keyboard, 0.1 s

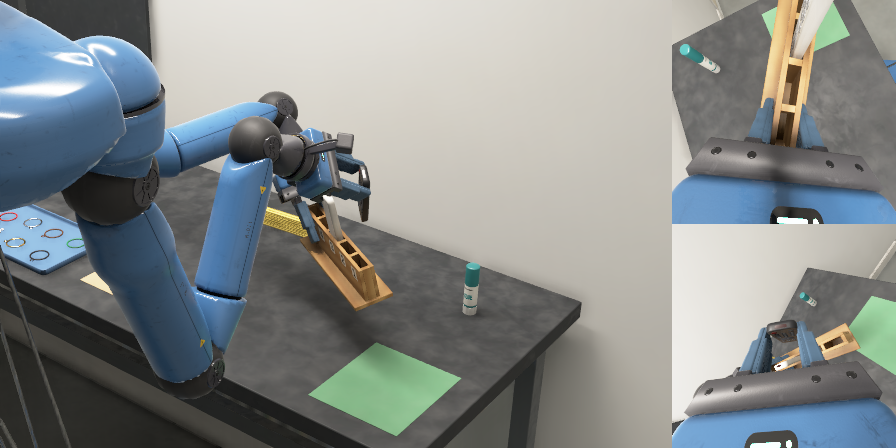R 44 744 1561, 66 51 56, 19 60 -78, 37. L -5 917 1715, 39 81 -45, -90 22 -37, 30. Camera 1073, 1 47 89, 100 -2 0

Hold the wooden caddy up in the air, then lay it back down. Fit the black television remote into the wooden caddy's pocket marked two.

R> a8 r6 w3 k5 q1 l3 x10 L> d2 s1 x30
